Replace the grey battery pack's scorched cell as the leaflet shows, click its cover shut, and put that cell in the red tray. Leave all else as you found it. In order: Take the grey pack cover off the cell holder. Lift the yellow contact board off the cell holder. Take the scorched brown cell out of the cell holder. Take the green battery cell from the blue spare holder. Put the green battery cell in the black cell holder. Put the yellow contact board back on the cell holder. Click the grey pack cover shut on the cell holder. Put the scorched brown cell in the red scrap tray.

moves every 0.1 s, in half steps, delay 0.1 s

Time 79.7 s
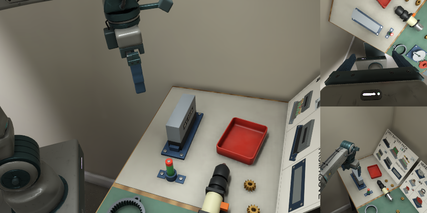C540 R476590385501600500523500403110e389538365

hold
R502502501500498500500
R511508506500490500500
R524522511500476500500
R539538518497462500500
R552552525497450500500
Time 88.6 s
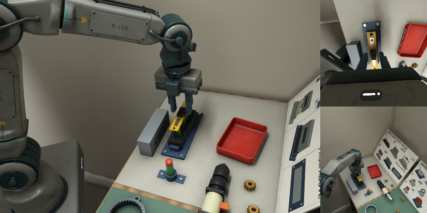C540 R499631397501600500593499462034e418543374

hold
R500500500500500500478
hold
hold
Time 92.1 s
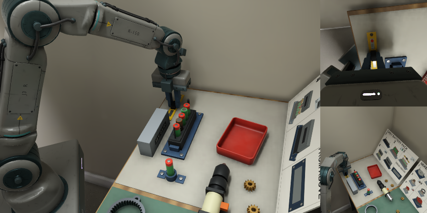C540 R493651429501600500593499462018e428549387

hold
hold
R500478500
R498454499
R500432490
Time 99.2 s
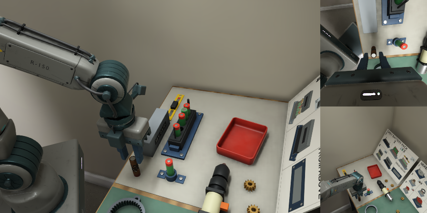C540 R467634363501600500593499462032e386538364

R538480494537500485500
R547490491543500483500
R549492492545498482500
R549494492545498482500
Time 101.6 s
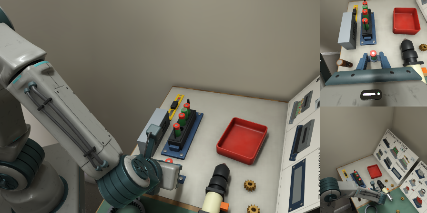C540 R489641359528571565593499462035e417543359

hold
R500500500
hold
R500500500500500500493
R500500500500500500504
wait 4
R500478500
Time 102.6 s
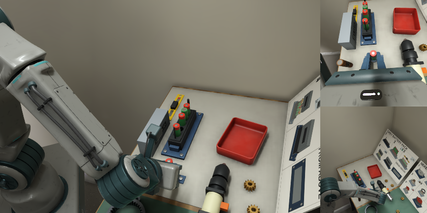C540 R488641359527571565593499462017e417542359

R500458500
R498448503496500502500
R495454509491500505500
R493470522477500510500
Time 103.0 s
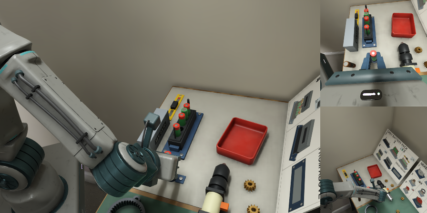C540 R488633359527572564593499462017e411541360

R490488535464500517500
R488498544454500520500
R488500544451500520500
R488500544451500520500
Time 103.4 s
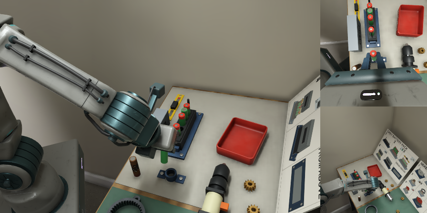C540 R486630367517589542593499463017e401539363

R490500543451500520500
R490498543451500520500
R490498543450502519500
R490498543450502519500
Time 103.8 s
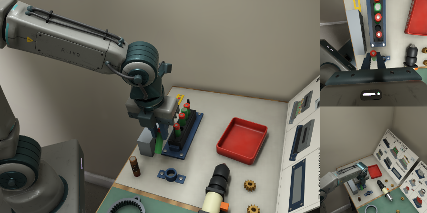C540 R484630376504600508593500463017e399539366

R490498543452502519500
R491498541452502519500
R491498541451500520500
R491498544451500520500
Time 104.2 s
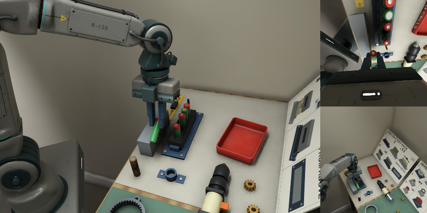C540 R482629384492597478593499462017e408540373

R490498545451500520500
R488498544452500519500
R491500541455500518500
R494510528470500512500
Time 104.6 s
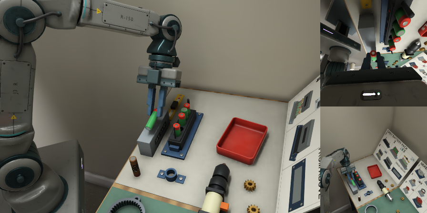C540 R480629395478579442593499463017e422546386

R497520513485502506500
R496516502493502502500
R498506499499500502500
R500502500
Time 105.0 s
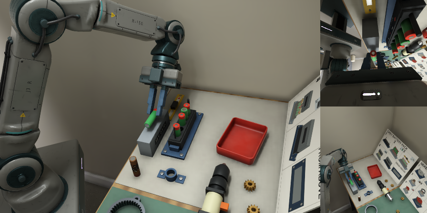C540 R479632398474570434592499462017e428551393

hold
hold
hold
hold
R500508500
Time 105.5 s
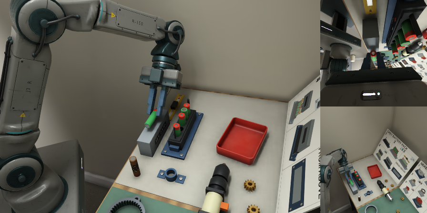C540 R479632398474571434593499462017e428551393

R502518501501498498500
R502520501
R500514500503498500500
R500508500
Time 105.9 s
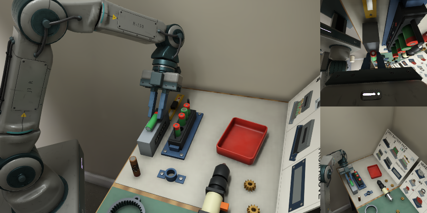C540 R480635398475571435593499463017e429552394

hold
hold
R500500500
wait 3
R500500500500500500514
hold
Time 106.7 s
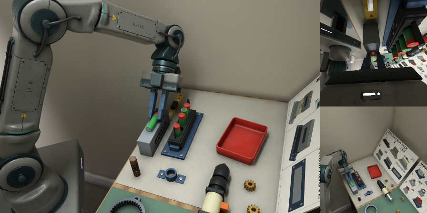C540 R480636398475572435593499464017e429552393

hold
hold
hold
hold
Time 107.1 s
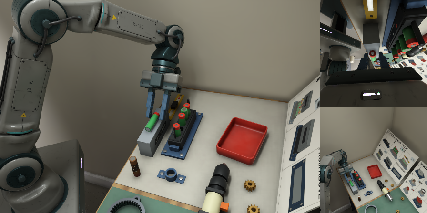C540 R480636398475572435593499464031e429552393

hold
R498498496518500494500
R496494492535500484500
R495492486546500480500
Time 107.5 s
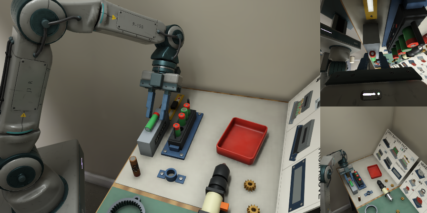C540 R480636398475573436593499464031e428550392

R496498489548500481500
R496500492549500482500
R495500491549500482500
R496500492549500480500
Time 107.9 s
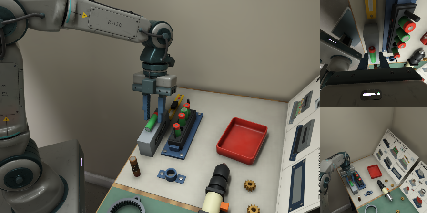C540 R479635396488594467593499463031e414542379

R497500490549500480500
R495500491550500481500
R495500491549500482500
R496500492549500482500
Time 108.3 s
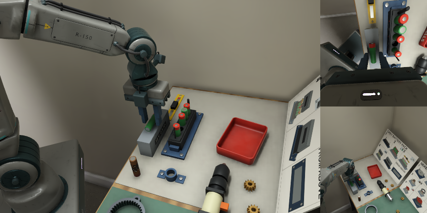C540 R478635394502600502593499463031e400539369

R498500493550498481500
R498500493549498480500
R496498492549500480500
R496498492550500481500
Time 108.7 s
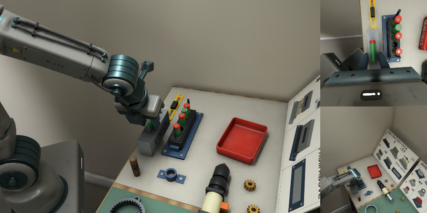C540 R477635392513594533593500464031e391538365

R498498493549500480500
R499498494545498482500
R499496494538500484500
R501498496523500490500
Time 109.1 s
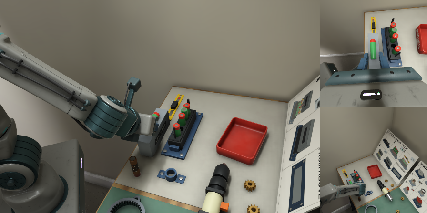C540 R476635390526572565593499463031e392538363

hold
hold
hold
hold
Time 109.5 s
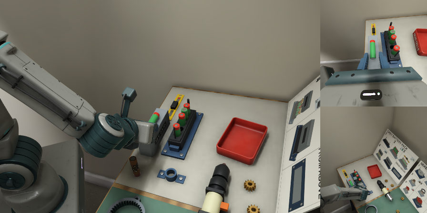C540 R476635389529564571593499463031e395538363

R499502502500502500500
R496504502500504500481
hold
hold
hold
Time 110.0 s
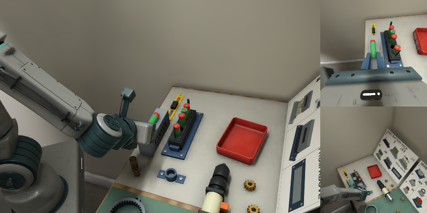C540 R475635390530564571592499462017e394538363

hold
R500500500500500500493
R500500500500500500504
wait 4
R500478500
R500458500496500502500
R506454502484500508500
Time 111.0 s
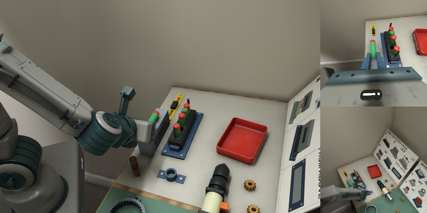C540 R475632390530564571592499462017e393538363

R515460504469500514500
R522470504458500518500
R523478503452500519500
R524484501452500519500
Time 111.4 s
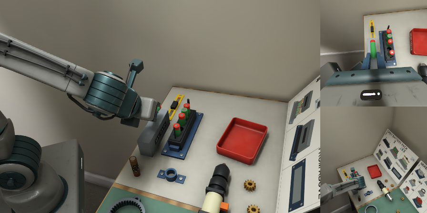C540 R479624390523581553592499462017e386538362

R524486501451500520500
R524486501451500520500
R526484502451500520500
R524484501451502518500
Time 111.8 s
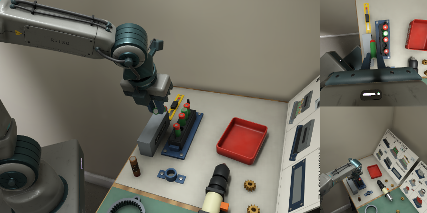C540 R483622391511596526593499462017e393538366

R524484501451502518500
R523484503451500520500
R525484504451500520500
R525484504451500520500
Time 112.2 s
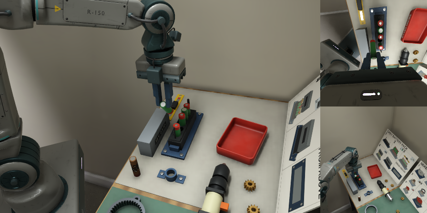C540 R488618392498600491593499462017e407540372

R525482504452500519500
R525484504452500519500
R523486503452500519500
R519500502462500516500
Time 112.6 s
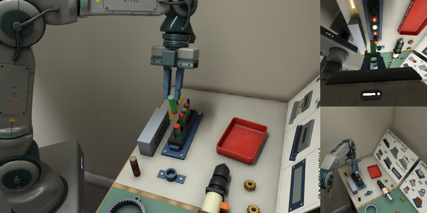C540 R494614393483587454593499462017e424546382

R514512501474500510500
R506512499488500506500
R500504500496500502500
hold
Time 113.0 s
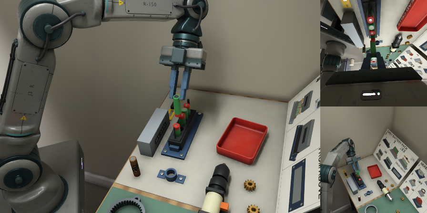C540 R497616393477577441593499462017e433552389

hold
hold
R501518498
R501536496501500498500
R501550496501500498500
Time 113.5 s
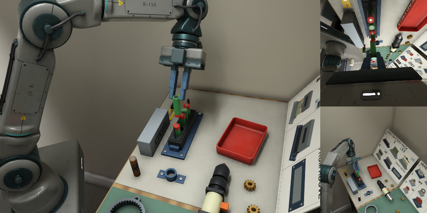C540 R497617393477577441593499462017e433552389

R500552500
R500542500
R502530501
R500528500
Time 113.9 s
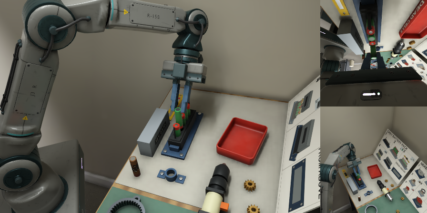C540 R497627393477577441593499462017e435553390

R500532500
R500532500
R500526500
R500514500
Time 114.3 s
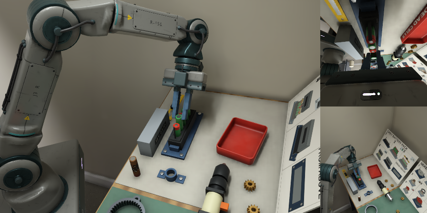C540 R497633393477578441593499462017e437555391

hold
hold
hold
R500502500500500500513
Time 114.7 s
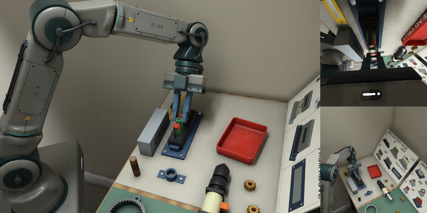C540 R497635393477578441593499462017e437555391

hold
hold
hold
hold
hold
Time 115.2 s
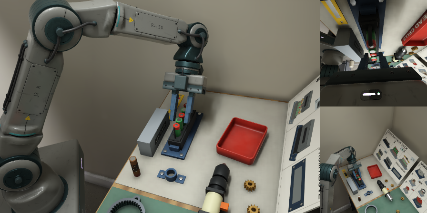C540 R497635393477578441593499462030e437555391

R500478500
R499456502501500498500
R499444512507500498500
R496448525514500495504
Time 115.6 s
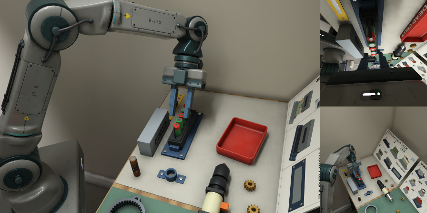C540 R497629393478578442593498462030e436554390

R493470548525500491500
R489494570534498486500
R489510585541498483500
R488518590543500483500
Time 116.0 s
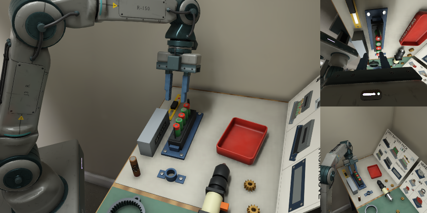C540 R495625405485589458593498463034e430550388

R488520590546500483500
R490526588546500483500
R492544575539500485500
R496560558530500488500
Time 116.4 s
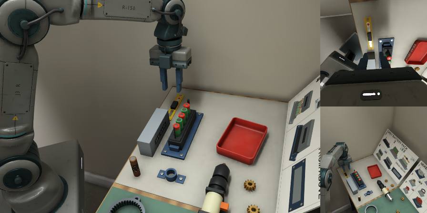C540 R493628421495599485593499463034e424547385

R497564533518500494500
R499554514
R499532504503500500500
hold
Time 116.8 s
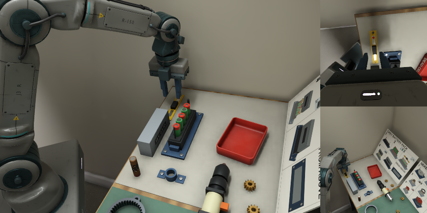C540 R492640430501600499593499463034e424547385

hold
R501500498
hold
hold
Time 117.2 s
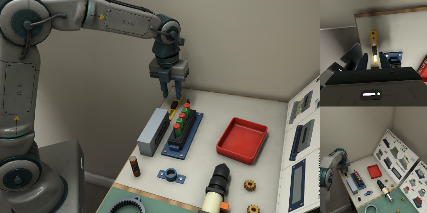C540 R492642430501600500593499463034e425547385

hold
R504518498
R507538498498500499500
R505544496
R501534498
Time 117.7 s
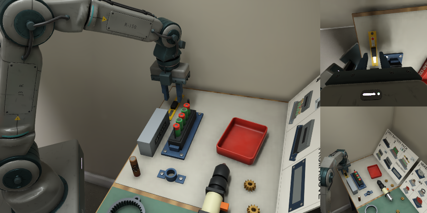C540 R493644429501600500593499463034e426548386

R500518500
hold
hold
R498500499500500500478
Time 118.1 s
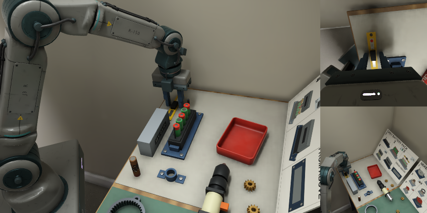C540 R493651429501600499593499463034e428549387

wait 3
R500500500500500500496
hold
hold
R500480500
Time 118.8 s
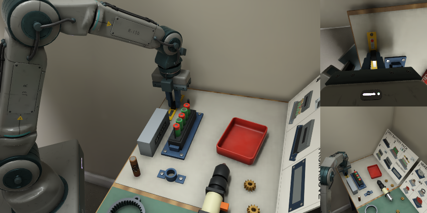C540 R493651429501600499593499463015e428549387

R500460500
R498436499
R501426496
R504430478
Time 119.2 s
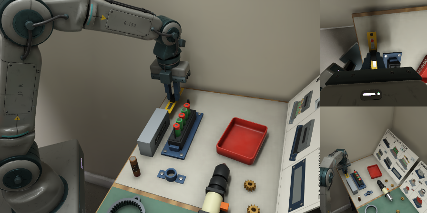C540 R493641429501600499593498463015e425547385

R509442456
R513456431
R515466413
R516472404502500501500
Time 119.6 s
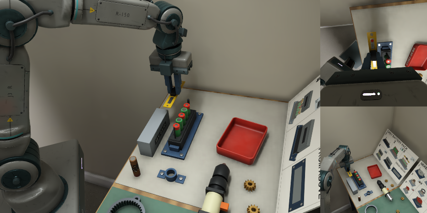C540 R495630418501600499593498463015e420545380

R517472407
R515478423
R511486440
R507502465
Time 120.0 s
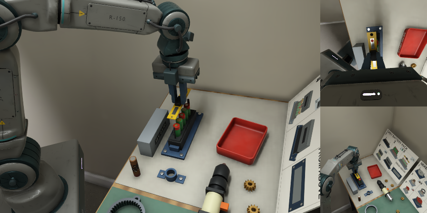C540 R498624400501600500593499463015e417543374

R504514485
R502514497
hold
hold
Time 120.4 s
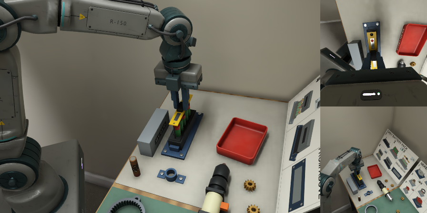C540 R499626397501600500593499463015e417543373

hold
R500500500
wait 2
R499508502
R498516503
R499518502
R500516500
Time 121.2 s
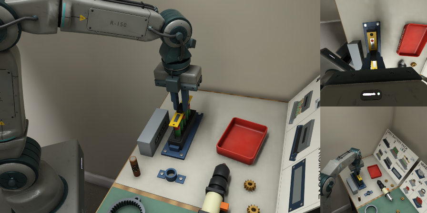C540 R499628397501600500593499463015e417543374

R500514500
R500514500
hold
hold
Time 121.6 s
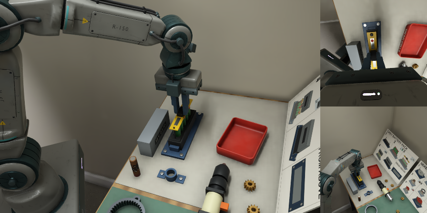C540 R499631397501600500593499463015e418543374

R500502500
hold
R500502500500500500515
hold
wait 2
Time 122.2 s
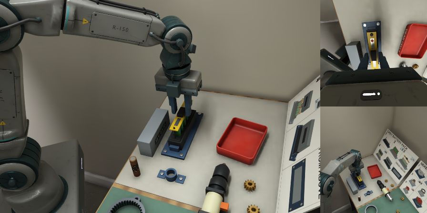C540 R499631397501600499593499463030e418543374

hold
hold
R500482500
R497466500
R488462499
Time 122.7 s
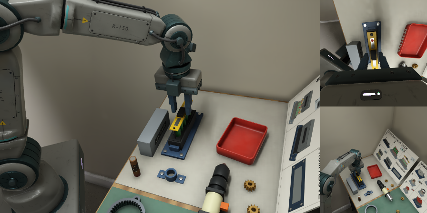C540 R499629397501600499593499463030e418543374

R475472496500500500528
R452490493
R432506493
R423516491
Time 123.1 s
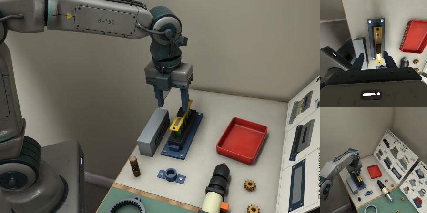C540 R492625396501600500593499463058e412541372

R429518490500498500500
R449522494
R472524496
R491518498
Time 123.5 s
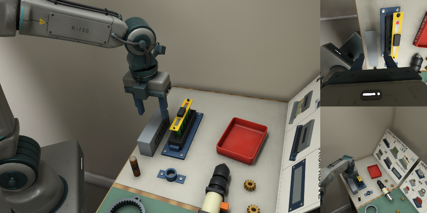C540 R479629395502600500593498463058e400539369

hold
hold
hold
hold
R500518500
